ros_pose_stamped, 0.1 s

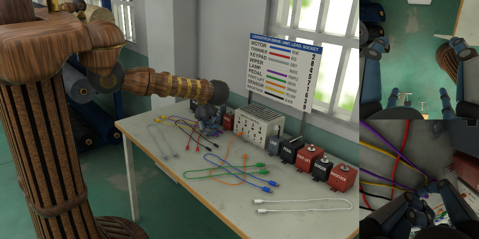R 715 -140 804, 3 -41 -91, 7 -91 42, 0, tips 0 33 124, 9 -1 163, 0 -30 67, -9 -1 163. L 400 650 1161, 0 0 -100, 67 -74 0, 195, tips 0 110 179, 110 0 179, 0 -110 179, -110 0 179. Base. Camera -351 -1149 1640, 57 69 -45, 77 -64 -2
right_pose: {position: {x: 0.7147, y: -0.1398, z: 0.8042}, orientation: {x: 0.976, y: 0.036, z: 0.009, w: 0.213}}
right_gripper: {position: 0.0000}
right_thumb: {thumb_x: 0.0000, thumb_y: 0.0327, thumb_z: 0.1238}
right_index: {index_x: 0.0093, index_y: -0.0010, index_z: 0.1631}
right_middle: {middle_x: -0.0001, middle_y: -0.0299, middle_z: 0.0672}
right_ring: {ring_x: -0.0092, ring_y: -0.0013, ring_z: 0.1632}
left_pose: {position: {x: 0.3998, y: 0.6498, z: 1.1614}, orientation: {x: 0.933, y: 0.360, z: 0.000, w: 0.002}}
left_gripper: {position: 0.1954}
left_thumb: {thumb_x: 0.0000, thumb_y: 0.1097, thumb_z: 0.1788}
left_index: {index_x: 0.1098, index_y: 0.0000, index_z: 0.1788}
left_middle: {middle_x: 0.0000, middle_y: -0.1097, middle_z: 0.1789}
left_ring: {ring_x: -0.1098, ring_y: 0.0000, ring_z: 0.1788}
base: {forward: 0.0000, left: 0.0000, turn_left: 0.000}

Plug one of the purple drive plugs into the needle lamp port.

right_pose: {position: {x: 0.7146, y: -0.1396, z: 0.8173}, orientation: {x: 0.975, y: 0.036, z: 0.008, w: 0.220}}
right_thumb: {thumb_x: 0.0000, thumb_y: 0.0347, thumb_z: 0.1218}
right_index: {index_x: -0.0039, index_y: -0.0015, index_z: 0.1525}
right_middle: {middle_x: 0.0009, middle_y: -0.0100, middle_z: 0.0357}
right_ring: {ring_x: 0.0046, ring_y: -0.0022, ring_z: 0.1517}
left_pose: {position: {x: 0.3996, y: 0.6498, z: 1.1617}, orientation: {x: 0.933, y: 0.360, z: 0.000, w: 0.002}}
